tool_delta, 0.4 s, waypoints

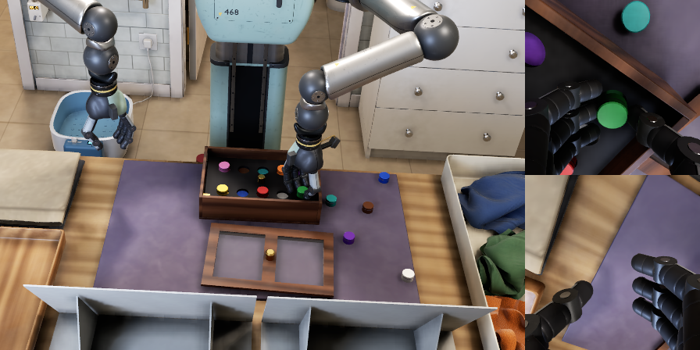R -306 1129 1422, 0 100 0, 86 0 51, 35, tips 0 -27 145, 23 26 147, 0 26 147, -23 25 147. L 169 1234 1394, 0 100 1, 50 1 -86, 23, tips 0 21 145, 23 -18 147, 0 -20 147, -23 -18 146. Base. Camera 1314, 4 65 76, 100 -6 0

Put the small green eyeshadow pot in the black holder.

R500500500500500500500i500500500m500500500r500500500 L500500506500500500486t500500499i500500500m500504498r500500500 B500500500
